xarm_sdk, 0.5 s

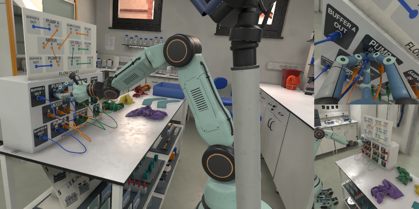R 678 -75 234, 97 12 -22, 14 -99 8, 7, tips 0 -11 145, 9 6 145, -11 7 146. Base. Camera 25 657 455, 26 -93 -25, -95 -29 8
arm.set_servo_cartesian([677.9, -74.5, 234.1, 159.4, -76.6, 28.0])
arm.set_gripper_position(44)
arm.move_thumb(0.0, -11.5, 145.5)
arm.move_index(9.1, 5.6, 145.5)
arm.move_middle(-11.0, 6.8, 146.1)
base.move(0.0, 0.0, 0.0)

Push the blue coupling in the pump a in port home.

arm.set_servo_cartesian([676.6, -74.4, 233.3, 159.7, -76.4, 27.8])
arm.set_gripper_position(199)
arm.move_thumb(0.0, -23.7, 145.6)
arm.move_index(21.5, 12.6, 145.9)
arm.move_middle(-21.1, 12.1, 146.0)
base.move(-0.2, 0.0, 0.0)
